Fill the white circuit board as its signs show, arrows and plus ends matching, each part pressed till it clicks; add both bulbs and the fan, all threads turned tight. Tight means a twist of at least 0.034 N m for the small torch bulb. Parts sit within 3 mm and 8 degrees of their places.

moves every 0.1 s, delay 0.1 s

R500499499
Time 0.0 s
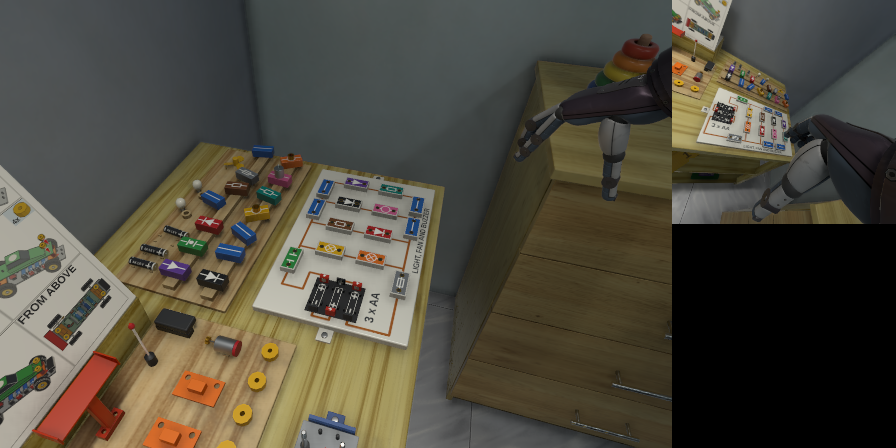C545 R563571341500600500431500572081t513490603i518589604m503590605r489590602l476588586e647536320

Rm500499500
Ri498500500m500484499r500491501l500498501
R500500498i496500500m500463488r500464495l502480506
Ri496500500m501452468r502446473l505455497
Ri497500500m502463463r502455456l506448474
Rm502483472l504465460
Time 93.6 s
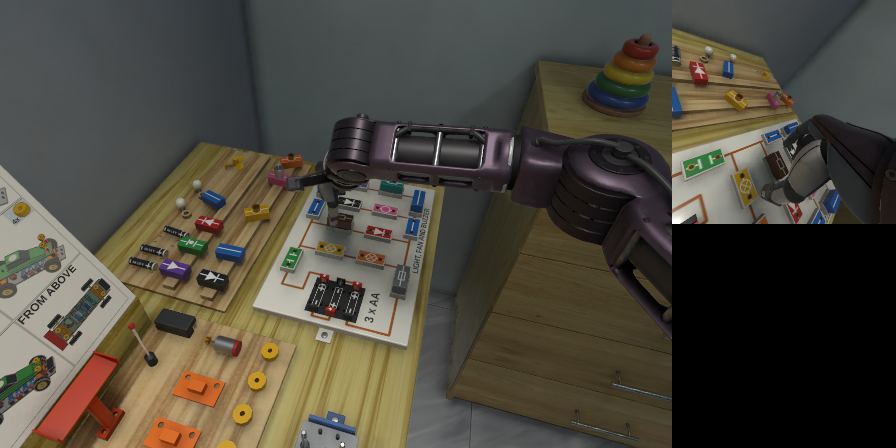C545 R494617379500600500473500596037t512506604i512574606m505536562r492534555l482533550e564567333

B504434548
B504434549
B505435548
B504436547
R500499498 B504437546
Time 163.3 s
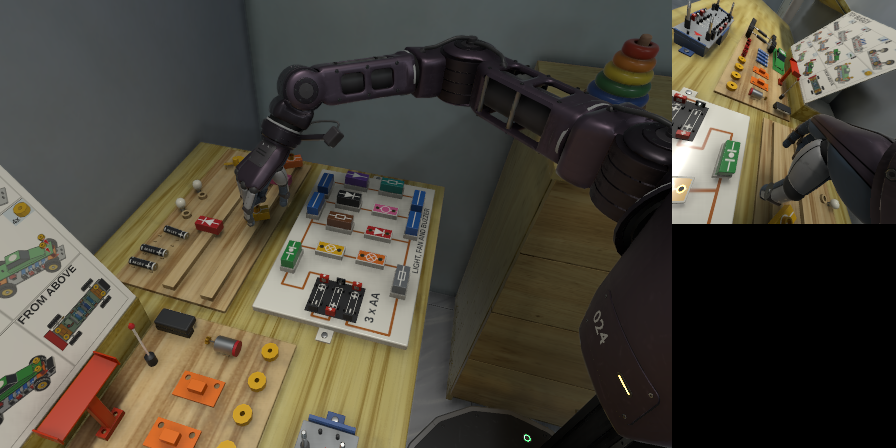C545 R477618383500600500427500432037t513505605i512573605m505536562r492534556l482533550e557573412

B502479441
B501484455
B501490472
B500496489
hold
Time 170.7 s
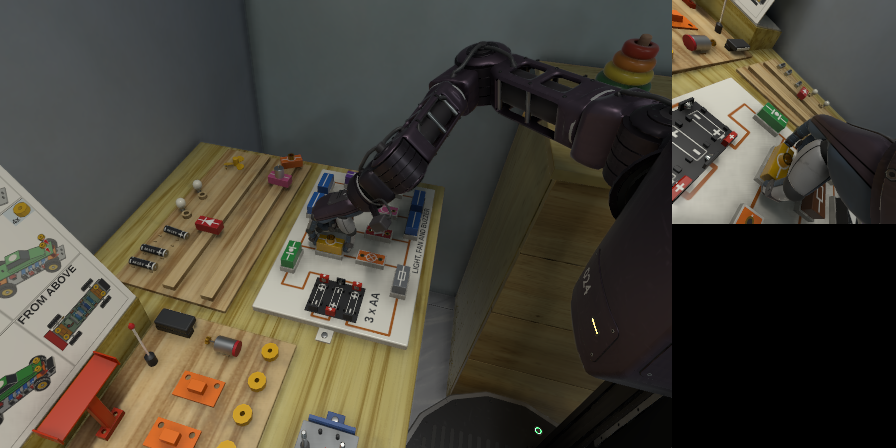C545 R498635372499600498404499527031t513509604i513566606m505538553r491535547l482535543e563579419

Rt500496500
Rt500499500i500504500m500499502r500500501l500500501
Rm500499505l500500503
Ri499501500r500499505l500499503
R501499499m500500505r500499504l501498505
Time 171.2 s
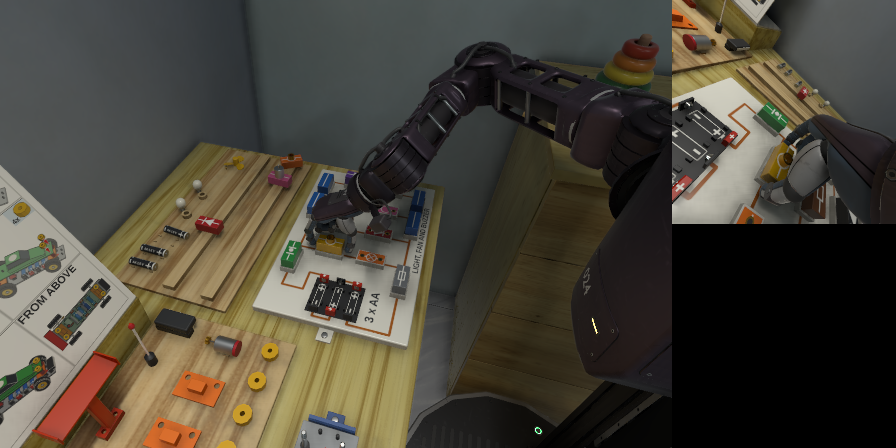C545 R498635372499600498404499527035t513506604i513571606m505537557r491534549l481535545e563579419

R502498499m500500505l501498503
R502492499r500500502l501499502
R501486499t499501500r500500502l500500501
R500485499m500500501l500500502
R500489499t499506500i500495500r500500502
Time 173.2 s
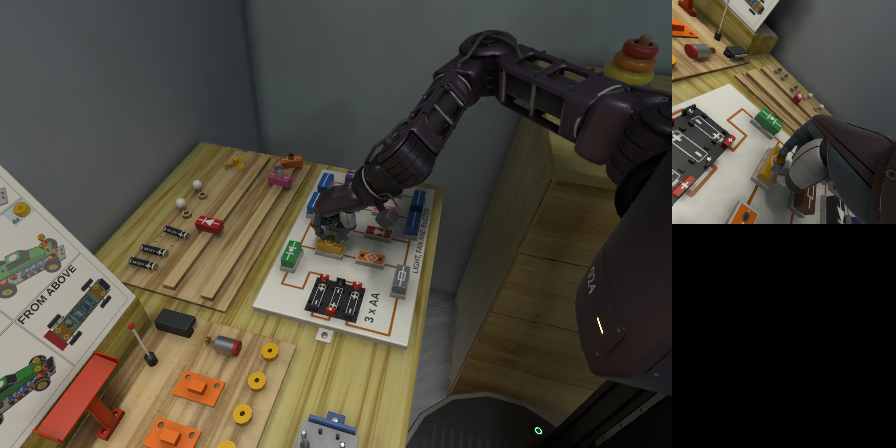C545 R500631372497600500404497527004t512529602i513555604m505536563r492534556l482533550e563575420

Rt500482503i499508502
R503519499t500478503i499510502
R502514500t501476503i500511502
R500509500t501474503i500512502
R498505500t501474502i500512502
R498502500t500475501i499512502
R499497500t500488500i499509501
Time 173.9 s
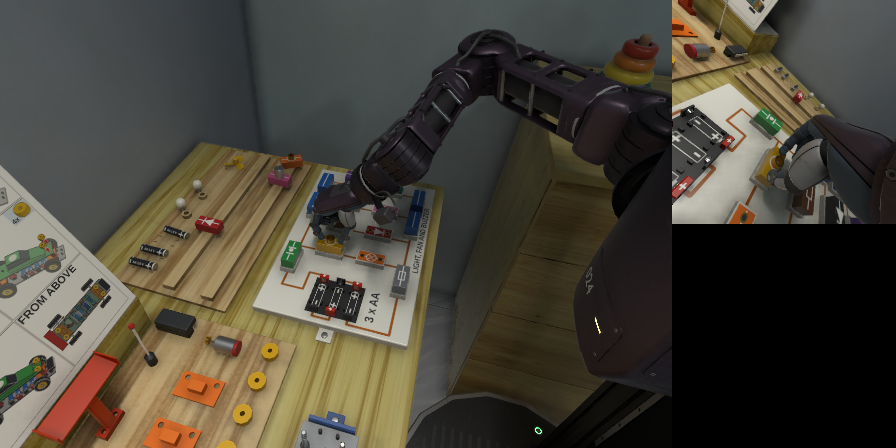C545 R499630372499600500404499527026t513510606i513560606m505536563r492534556l482533550e563574420

R499490500t499507499i499511500
R501478504501498500500t500514499i500502499
R504468508501496500500t499512499i500495499
R506461515500495500500t500507500i501492500
R507459518500495500500
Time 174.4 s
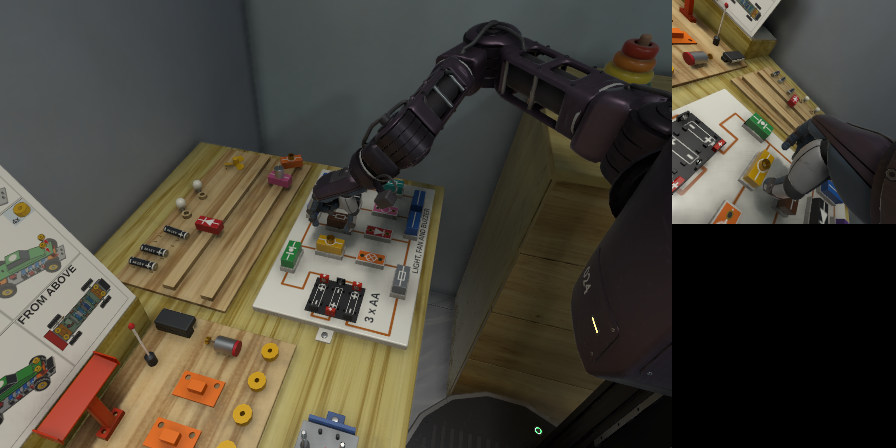C545 R500621375500600500403500524023t513515604i512566606m505536563r492534556l482533550e568568422

R506466515500496500500e523482507
R504476510i500499499e515488504
R502488505500499499500
hold
hold
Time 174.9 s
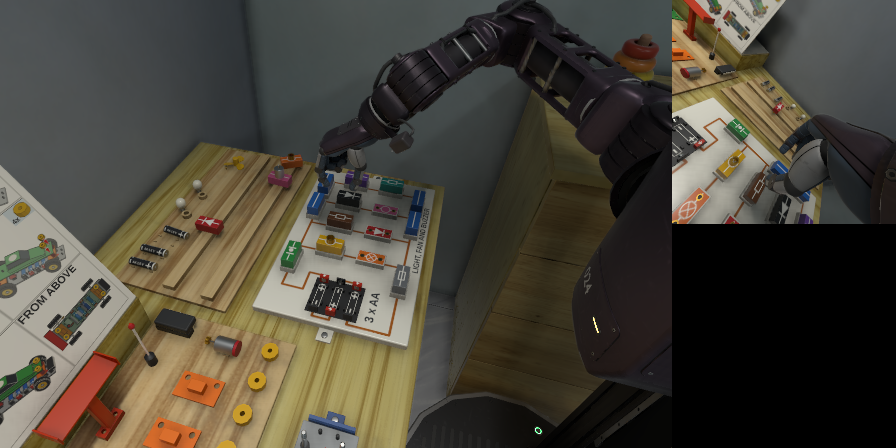C545 R502608381500600500402500519019t513517605i513561605m505536563r492534556l482533550e575564424

R500500499
B500500501
B500500506
B500499517
B501498530
B502498542
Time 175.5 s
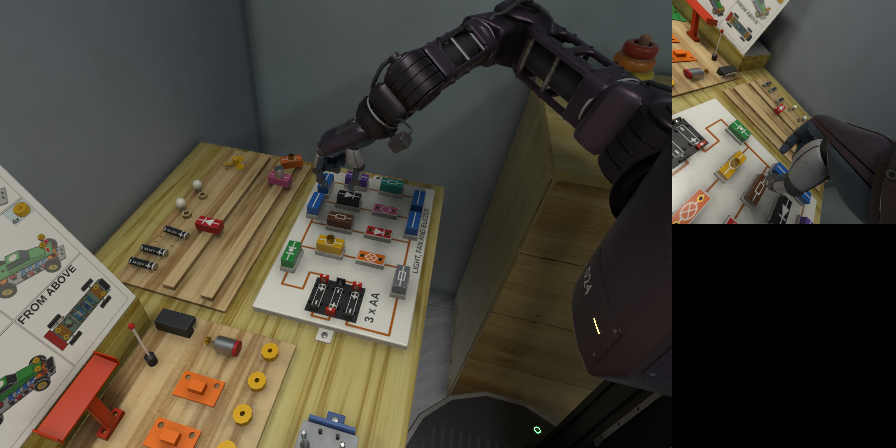C545 R500608378500600500401500516019t513517605i513561605m505536563r492534556l482533550e569564423

B502498553
B502497563
B502496570
B502496575
B502496578
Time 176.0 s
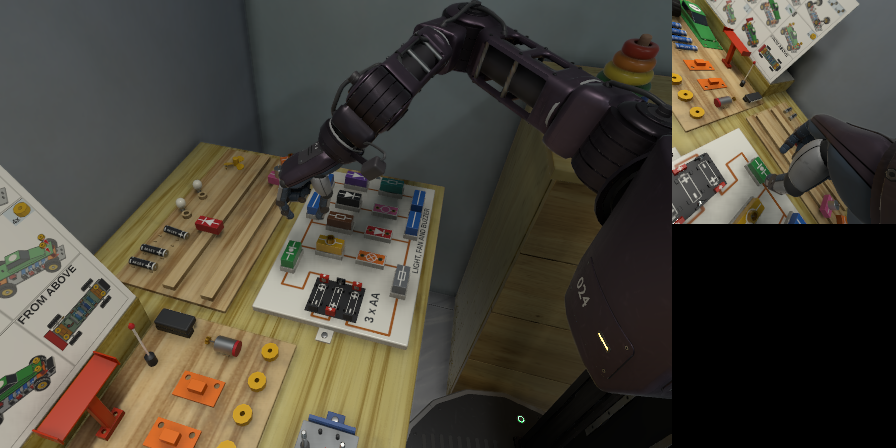C545 R486608357500600500400500494019t513517605i513561605m505536563r492534556l482533550e543564414

B503496580
B503497579
B503497577
B502497570
B502497564
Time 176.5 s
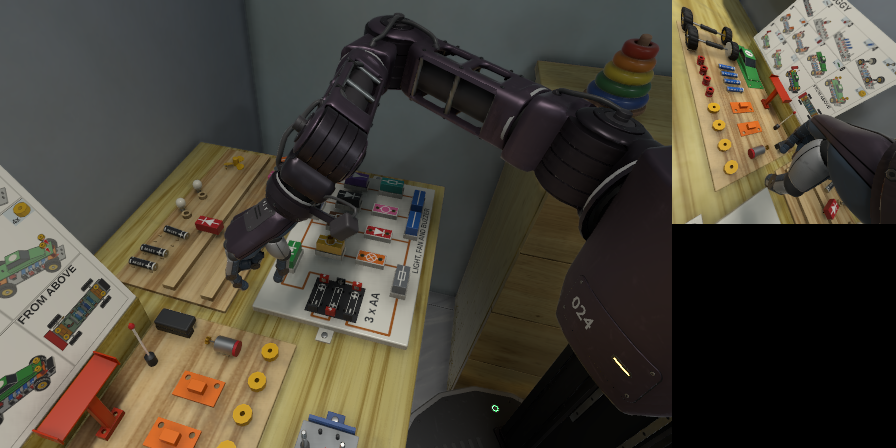C545 R475608324500600500406501466019t513517605i513561605m505536563r492534556l482533550e514563396

B501497554
B501497544
B501498533
B501499520
hold
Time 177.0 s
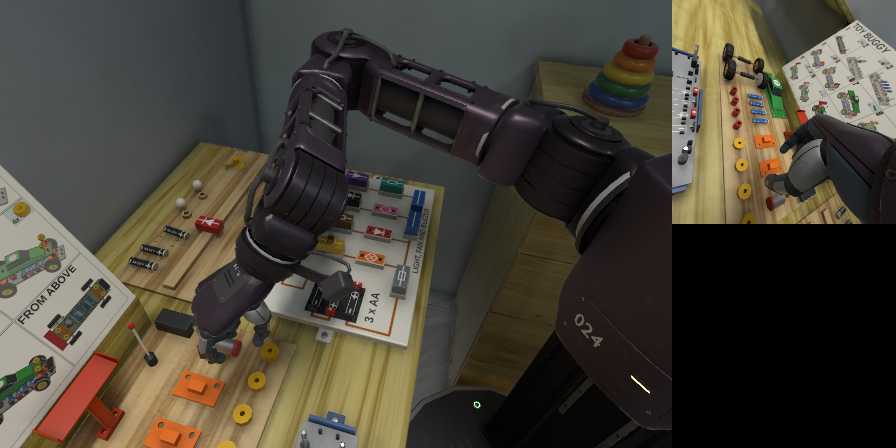C545 R473608305500600500413500451019t513517605i513561605m505536563r492534556l482533550e501564384

hold
hold
hold
hold
R496502511500497500500
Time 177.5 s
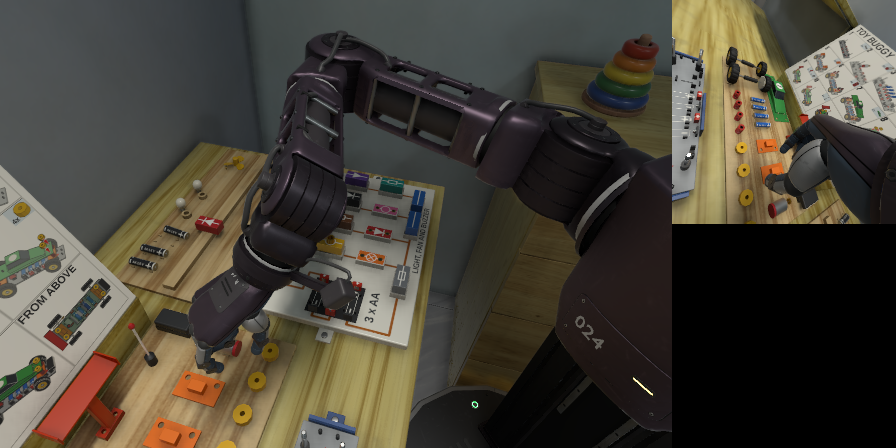C545 R473608304500600500413500451019t513517605i513561605m505536563r492534556l482533550e501564384

R491505524500493500500
R485509541500489500500
R482511551500487500500
R479512557500485500500
R478513558500484500500
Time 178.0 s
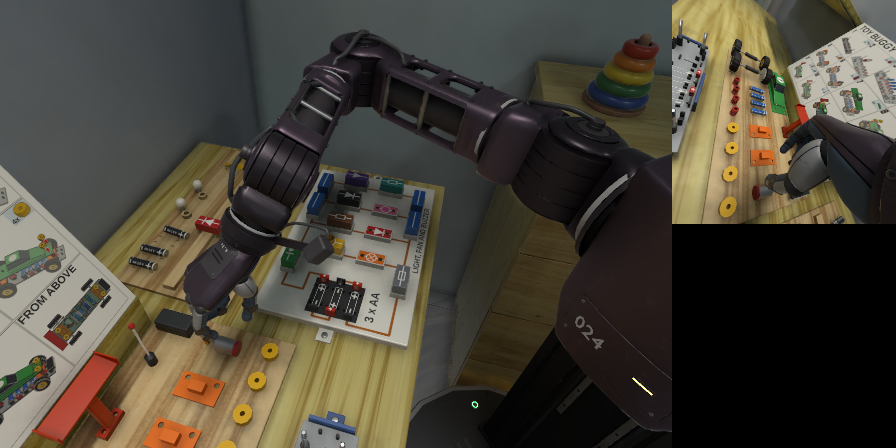C545 R467612322501600500422501437019t513517605i513561605m505536563r492534556l482533550e515568400

R477513558500484501500
R478513558500484501500
R478513558500484501500
R478513558501484500500
R478513558501484500500
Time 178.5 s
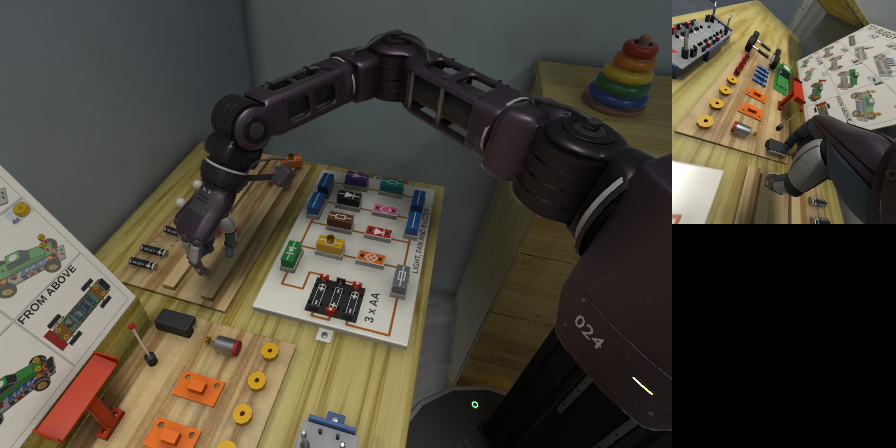C545 R455619353501600499443500418019t513517605i513561605m505536563r492534556l482533550e524571406

R478513557500484501500
R479513555500485501500
R480514551501486501500
R485517537501489501500
R492518520501493501500e478505482
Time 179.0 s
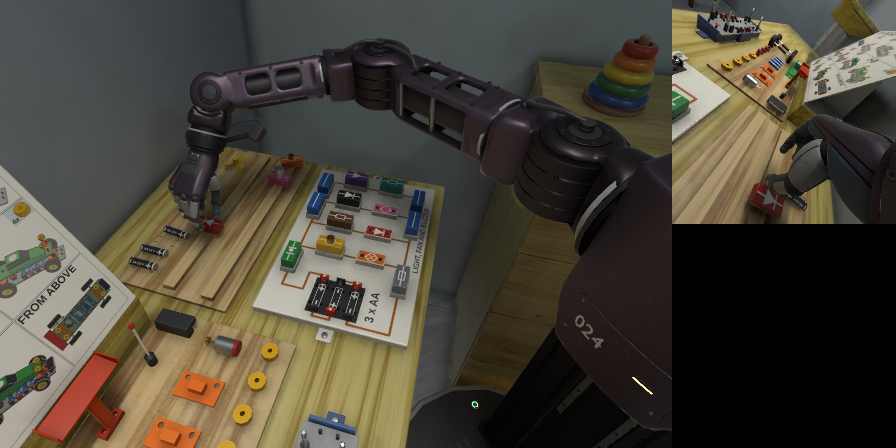C545 R444626382500600499466499406019t513517605i513561605m505536563r492534556l482533550e514574398

R497512508501496500500
hold
R501500500501500500500
hold
R501500499
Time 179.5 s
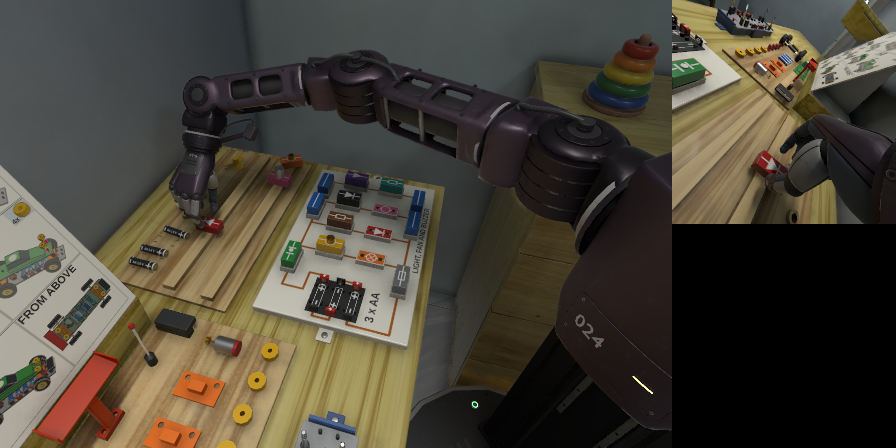C545 R443631385500600500470500405019t513517605i513561605m505536563r492534556l482533550e510574396

R501504499
R501508500
R501510500
R501511499t500505500i500497501
R501509499
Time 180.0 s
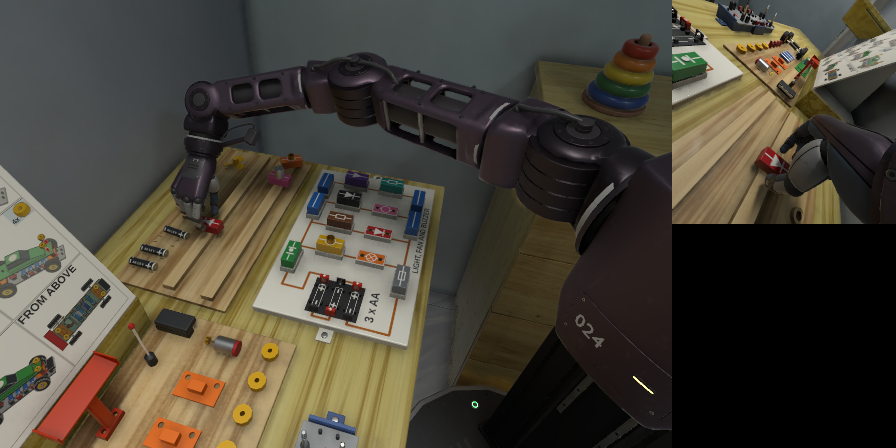C545 R443634385500600500470500405019t513517605i513561605m505536563r492534556l482533550e510576395

R501506499t500505500i500496500
Rt500505500i500493500
Rt500505500i500493500
Rt500505500i500494500
R501500499t500503499i500496499m500500499
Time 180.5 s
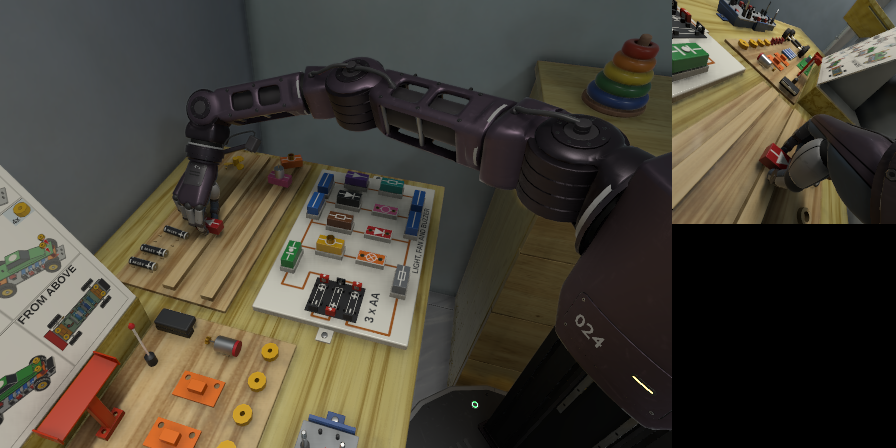C545 R443636385500600500470500405010t513524605i513555606m505536563r492534556l482533550e509576394

Rt500508497i501492497m500500498r500500499l500500499
R501500499501500500500t501512496i502488496m500500497r500500497l501500498
R501496499t501513496i502488496
R501489500i502487496m500500497l501500498
R499483498500506500500m500500497r500500498l501500498
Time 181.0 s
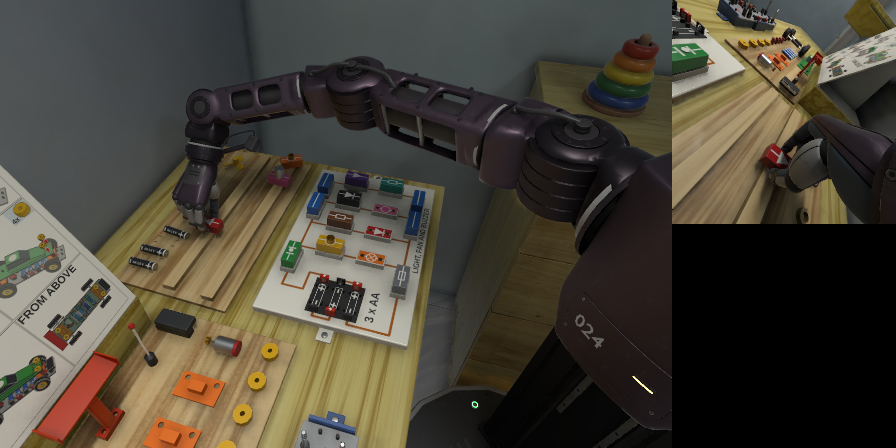C545 R443635385500600501470501405008t513525604i513554605m505536560r492534553l483533548e510576395

R496482494500517501500r500500498
R492484492500525501500m500500497r500500498l500500498
R490486490500529500500
R488488489500529500500m500500497r500500498l500500498
R487489488500530500500
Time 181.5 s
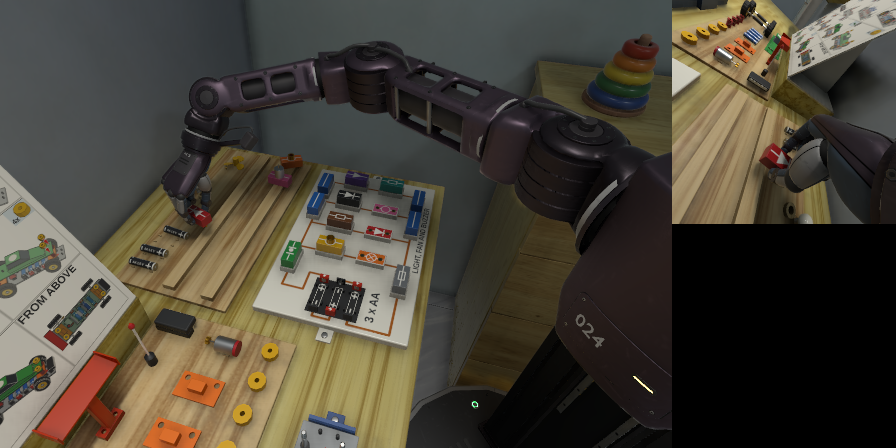C545 R438628382500600501435501424008t513525604i513554605m506536555r492533551l482533546e517572401

R486489488500530500500
R486490488499529501500m500501498r500501498l500501498
R486490487499529501500
R487490487500530500500
R486490487500530500500
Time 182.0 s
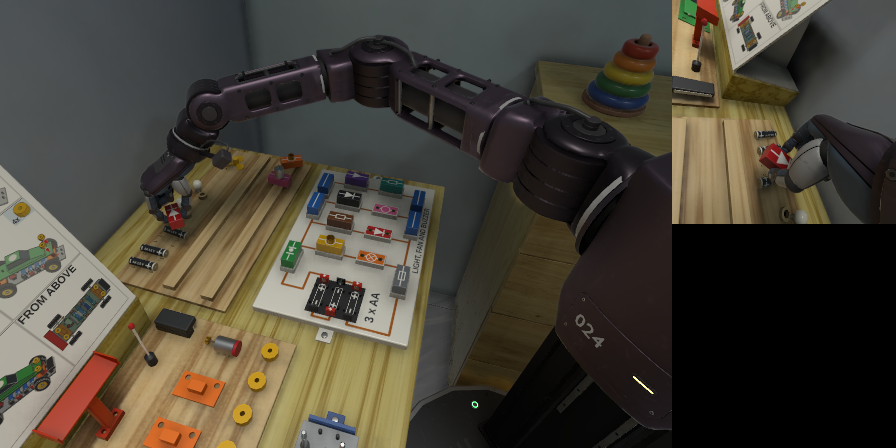C545 R431623376500600500406501467009t513525604i513554605m506537553r492534548l482534543e516570401

R486490487500530500500r499501499l500501499
R486491488500529501500
R487491489500528501500
R490492491500522501500
R495495495500512501500
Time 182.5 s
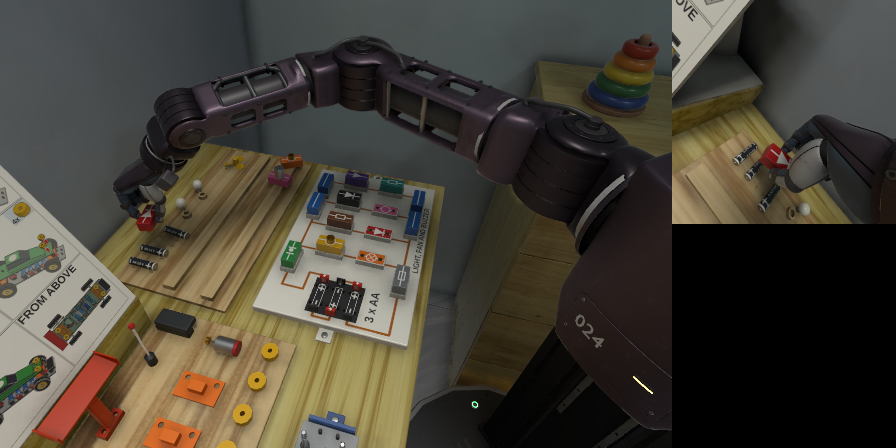C545 R424618370500600500401500514009t513525604i513554605m506537553r491535547l482535543e509569394

Re496491496
hold
hold
hold
B500501498
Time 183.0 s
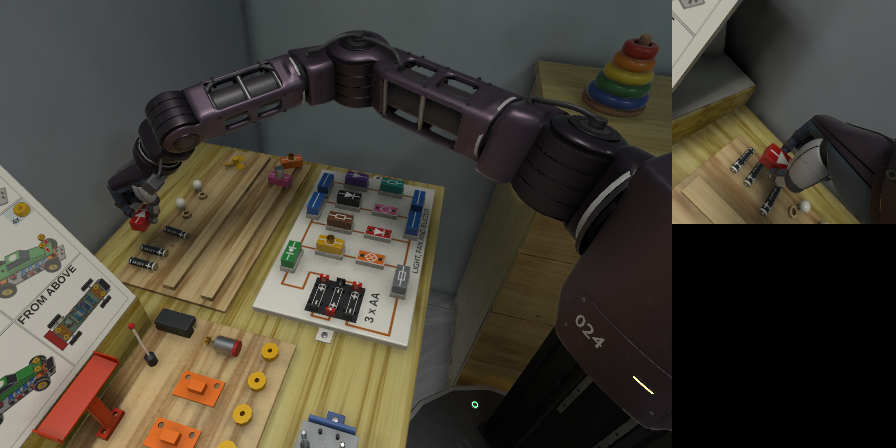C545 R423618370499600500402499518009t513525604i513554605m506537553r491535547l482535543e508566394

B501506493
B502513484
B504521473
B506528464
B507535456
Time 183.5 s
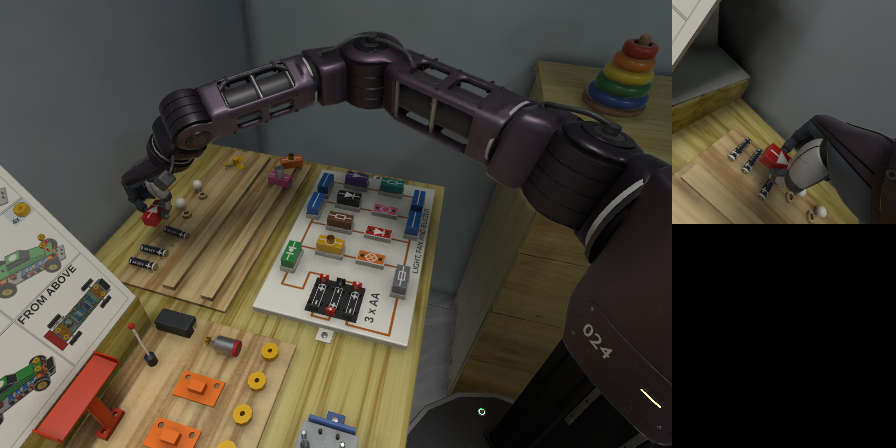C545 R430618375499600500403499525009t513525604i513554605m506537553r491535547l482535543e516566392

B508541448
B510547440
R501499499 B512552433
B513556428
B514560423
